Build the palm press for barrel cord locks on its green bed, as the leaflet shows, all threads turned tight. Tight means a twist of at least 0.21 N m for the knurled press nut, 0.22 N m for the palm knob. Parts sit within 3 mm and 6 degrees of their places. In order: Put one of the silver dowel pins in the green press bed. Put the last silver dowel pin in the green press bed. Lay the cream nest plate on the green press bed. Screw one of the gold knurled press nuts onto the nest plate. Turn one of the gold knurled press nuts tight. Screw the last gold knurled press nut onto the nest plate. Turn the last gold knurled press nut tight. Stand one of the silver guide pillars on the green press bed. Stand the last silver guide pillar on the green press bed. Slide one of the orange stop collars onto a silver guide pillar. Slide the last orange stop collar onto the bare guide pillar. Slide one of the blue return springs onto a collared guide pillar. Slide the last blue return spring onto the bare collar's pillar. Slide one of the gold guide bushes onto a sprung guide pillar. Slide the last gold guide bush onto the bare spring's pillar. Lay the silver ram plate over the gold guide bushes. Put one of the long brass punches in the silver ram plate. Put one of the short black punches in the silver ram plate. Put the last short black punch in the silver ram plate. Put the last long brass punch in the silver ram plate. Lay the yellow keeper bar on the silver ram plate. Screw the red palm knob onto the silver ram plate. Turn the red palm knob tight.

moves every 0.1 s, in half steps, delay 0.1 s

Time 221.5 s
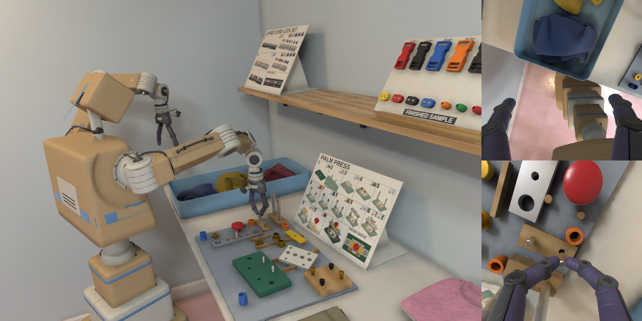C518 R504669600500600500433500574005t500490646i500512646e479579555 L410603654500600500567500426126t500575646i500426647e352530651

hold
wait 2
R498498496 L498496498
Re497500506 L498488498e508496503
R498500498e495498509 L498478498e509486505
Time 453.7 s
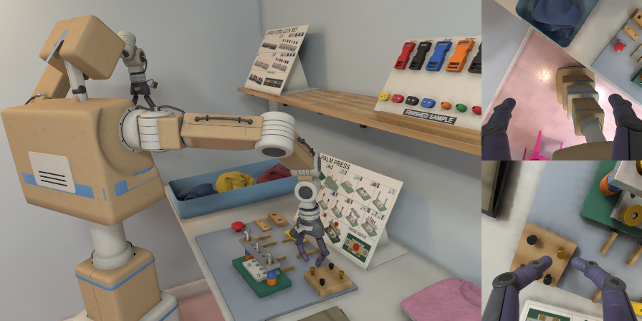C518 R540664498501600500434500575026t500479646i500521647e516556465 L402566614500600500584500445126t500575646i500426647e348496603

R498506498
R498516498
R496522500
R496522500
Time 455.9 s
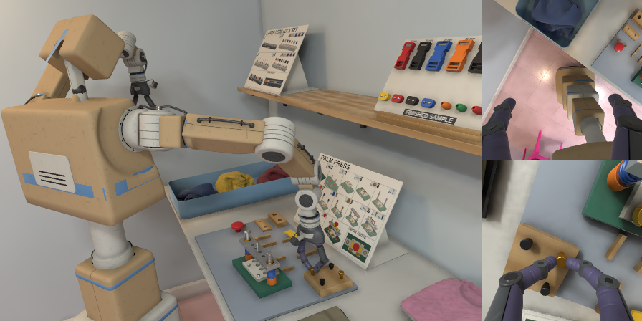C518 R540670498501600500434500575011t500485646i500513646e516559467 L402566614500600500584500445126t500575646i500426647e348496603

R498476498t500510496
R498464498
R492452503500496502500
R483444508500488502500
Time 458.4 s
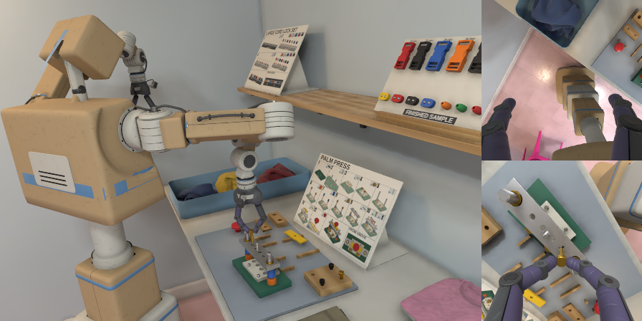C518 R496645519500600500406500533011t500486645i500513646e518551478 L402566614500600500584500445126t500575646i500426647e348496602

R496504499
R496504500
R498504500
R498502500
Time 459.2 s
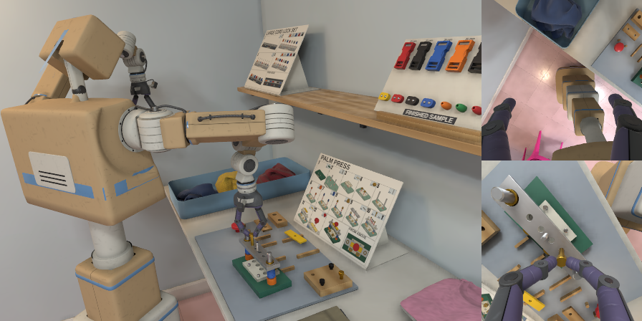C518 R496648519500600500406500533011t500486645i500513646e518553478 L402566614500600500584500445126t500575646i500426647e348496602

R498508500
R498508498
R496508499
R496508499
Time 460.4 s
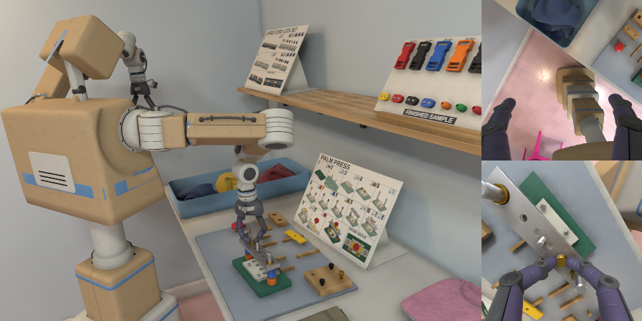C518 R496654519500600500406500533011t500486645i500513646e518556480 L402566614500600500584500445126t500575646i500426647e348496602

hold
Rt500505498i500492497
Rt500499500i500499500
Rt500498500i500502500
Rt500496500i500504500
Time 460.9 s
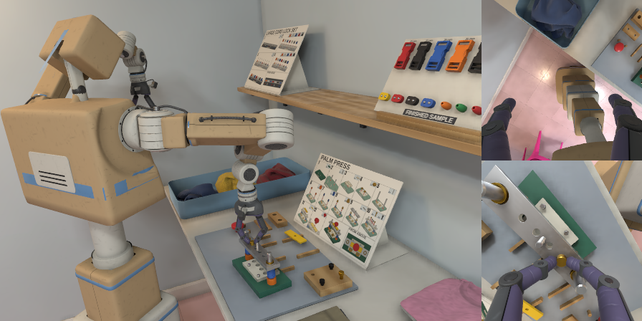C518 R496655519500600500406500533012t500485646i500513646e518556480 L402566614500600500584500445126t500575646i500426647e348496602

Rt500495500i500507500
Rt500495500
Rt500497500
hold
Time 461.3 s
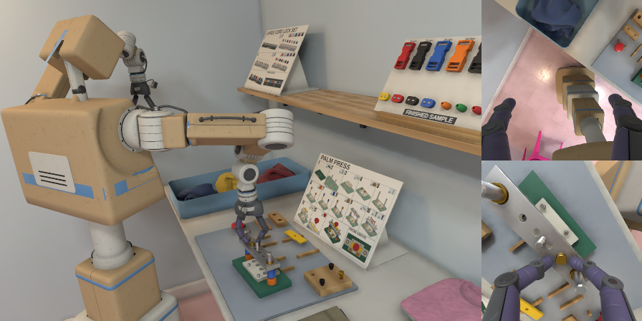C518 R496655519500600500406500533023t500480646i500519647e518556480 L402566614500600500584500445126t500575646i500426647e348496602

R498492498
R498482498
R496468500
R496454500
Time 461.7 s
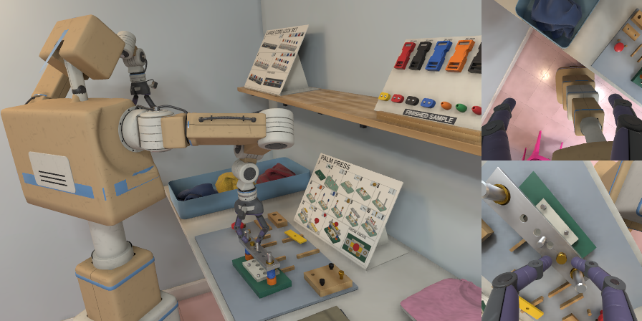C518 R496653519500600500406500533026t500479646i500521647e518555479 L402566614500600500584500445126t500575646i500426647e348496602

R506448497500498500500
R521454493500494500500
R543476487498494500500
R568502479498494500500
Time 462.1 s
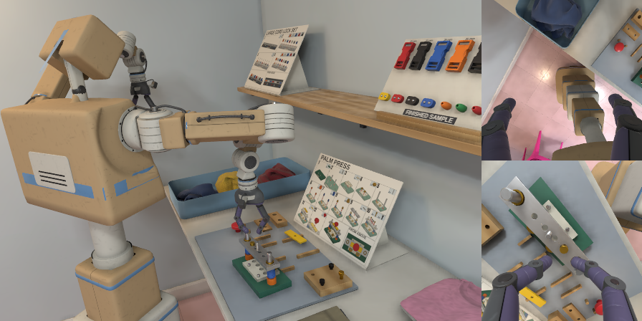C518 R498644519500600501405499532026t500479646i500521647e518551475 L401566614500600500584500445126t500575646i500426647e348496602

R584522475500494498500
R587530473500492498500e497502478
R588532475500492498500
R590530475502494498500
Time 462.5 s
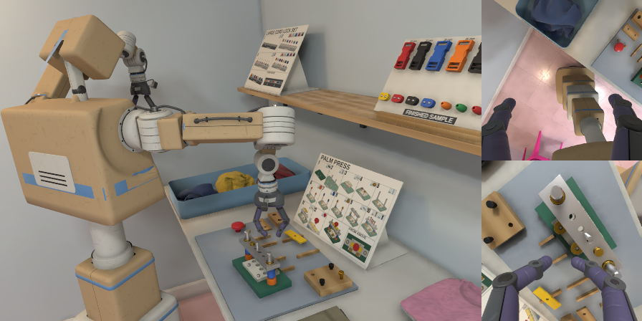C518 R514648514499600500404499527026t500479646i500521647e517551468 L402566614500600500584500445126t500575646i500426647e348496602

R589532473502494498500
R587532473500492498500
R590532475500492498500
R588532475500494498500
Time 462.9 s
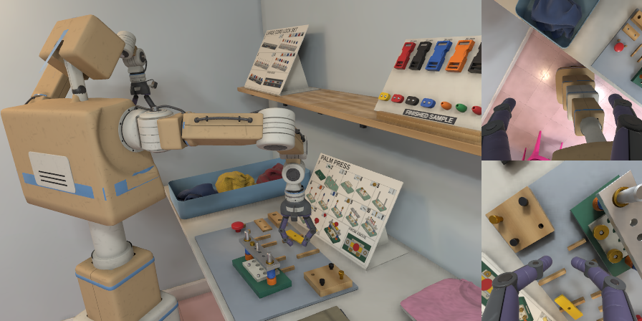C518 R533655509499600500402499522026t500478646i500521647e517553468 L402566614500600500584500445126t500575646i500426647e348496603

R580528478501494496500
R568526481501492496500
R549522486500492496500
R529518490500494498500
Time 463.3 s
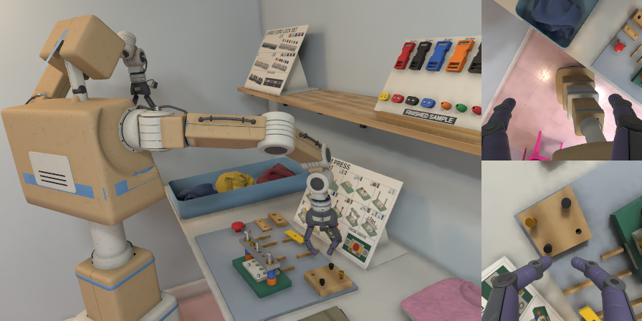C518 R551662504499600500401499517026t500478646i500521647e517558475 L402566614500600500584500445126t500575646i500426647e348496603

R513512494500494498500
hold
hold
hold
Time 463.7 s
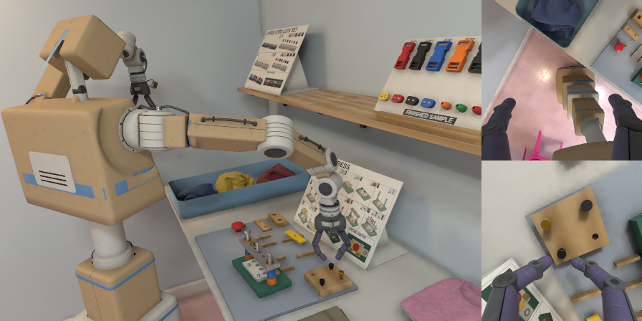C518 R555665503500600500401500513026t500478646i500521647e517561480 L402566614500600500584500445126t500575646i500426647e348496603

R496508500
R496520500
R496524499
R496522499
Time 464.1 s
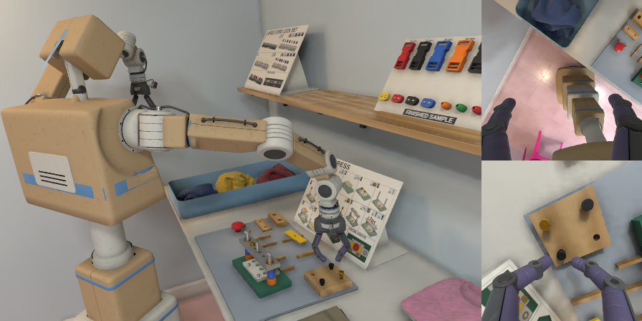C518 R555668503500600500401500513026t500478646i500521647e517563481 L402566614500600500584500445126t500575646i500426647e348496603

R496516499
R498508498
hold
hold
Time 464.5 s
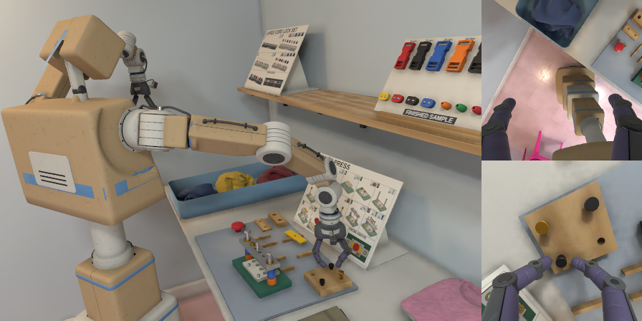C518 R555672503500600500401500513026t500478646i500521647e516566483 L402566614500600500584500445126t500575646i500426647e348496603

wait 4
R496494499
hold
hold
hold
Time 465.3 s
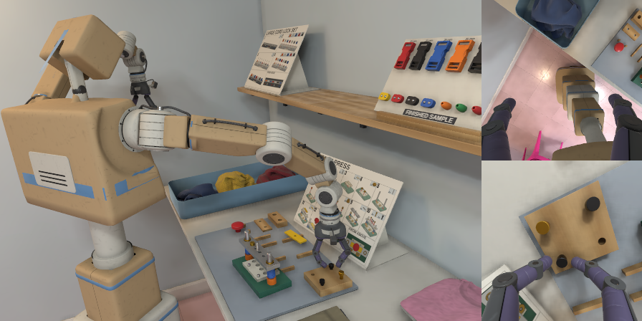C518 R555672503500600500401500513026t500478646i500521647e516566482 L402566614500600500584500445126t500575646i500426647e348496603

Rt500504500i500495500
hold
Ri500495500
Rt500504501i500495500
Rt500504501i500495500
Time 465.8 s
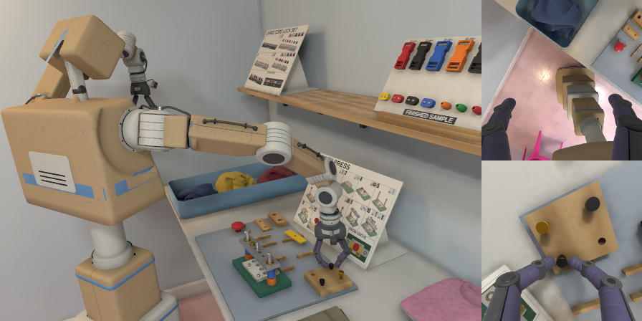C518 R555672503500600500401500513017t500482646i500516647e516566483 L402566614500600500584500445126t500575646i500426647e348496603

Rt500504500i500495500
Rt500502499i500498499
Rt500505498i500492497
Rt500509496i500486494
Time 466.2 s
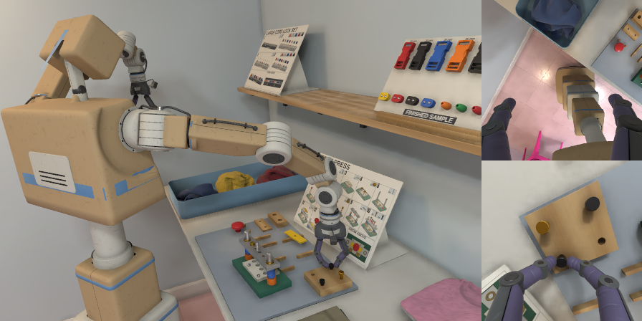C518 R555672503500600500401500513013t500485647i500514647e516566483 L402566614500600500584500445126t500575646i500426647e348496603

Rt500511495i500483492
R496492499i500484493
R496486499t500511496i500484493
R496474500
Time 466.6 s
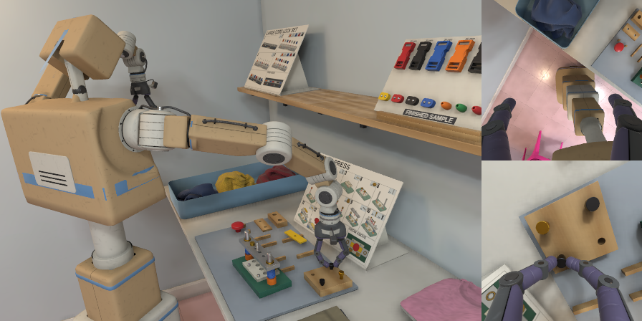C518 R555672503500600500401500513011t500486646i500513646e516566482 L402566614500600500584500445126t500575646i500426647e348496603

R496464499
R490454499500498500500
R480446502500492500500
R457438507500488500500e505456463
